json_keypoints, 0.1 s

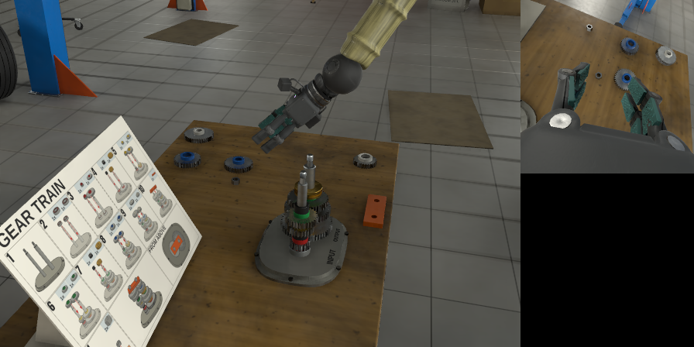R 824 -349 128, 70 -15 -70, -22 -97 -1, 66. Base. Camera 885 859 688, -3 -88 -48, -100 3 1
{"arm": {"points": [740.0, -331.0, 212.3, 833.5, -307.4, 128.9, 814.1, -391.5, 128.0]}, "base": [0.0, 0.0, 0.000]}

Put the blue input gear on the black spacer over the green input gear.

{"arm": {"points": [771.9, -367.1, 191.2, 866.6, -346.1, 108.5, 845.1, -429.6, 107.6]}}
